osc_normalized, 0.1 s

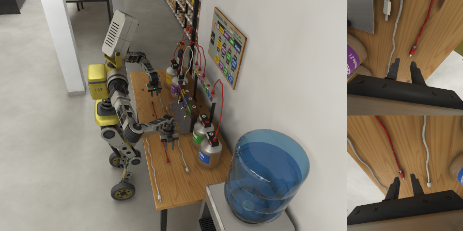R 322 -393 88, 3 -20 -98, 100 -5 4, 29. L 319 171 90, 5 22 -97, -100 -7 -7, 29. Base. Camera 65 -1419 1321, 19 72 -67, 97 -22 4

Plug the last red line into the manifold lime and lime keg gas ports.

[-0.027, -0.049, -0.029, -0.039, 0.017, 0.017, 0.46, -0.031, -0.013, -0.035, 0.031, 0.028, -0.030, 0.46, 0.000, 0.000, 0.000]
